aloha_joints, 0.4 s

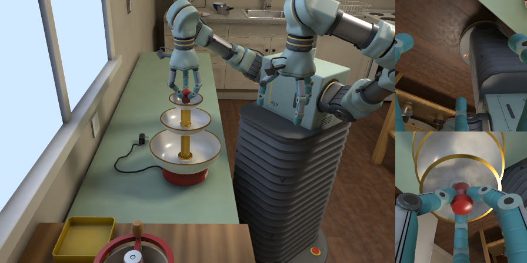R joints 122 19 -94 74 -109 133 17, 500 -89 318, -4 1 -100, -99 13 4, 16, tips 0 -15 145, 14 8 146, -15 9 146. L joints 142 40 -105 91 -103 138 -62, 414 240 381, 0 0 -100, 48 -88 0, 124, tips 0 70 146, 61 -35 147, -61 -35 146. Torso joints 260. Base. Camera 1057 697 733, -53 -68 -50, -80 60 3
[2.474, 0.699, -1.838, 1.590, -1.799, 2.411, -1.081, 0.87, 0.000, 0.070, 0.146, 0.061, -0.035, 0.147, -0.061, -0.035, 0.146, 2.134, 0.325, -1.632, 1.298, -1.899, 2.319, 0.302, 0.11, 0.000, -0.015, 0.145, 0.014, 0.008, 0.146, -0.015, 0.009, 0.146, 0.260, 0.000, 0.000, 0.000]

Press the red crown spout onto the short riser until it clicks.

[2.473, 0.698, -1.839, 1.588, -1.800, 2.411, -1.082, 0.88, 0.000, 0.070, 0.146, 0.061, -0.035, 0.146, -0.062, -0.035, 0.146, 2.111, 0.334, -1.622, 1.324, -1.903, 2.298, 0.331, 0.01, 0.000, 0.002, 0.136, -0.012, -0.005, 0.128, 0.010, -0.005, 0.129, 0.260, 0.000, 0.000, 0.000]
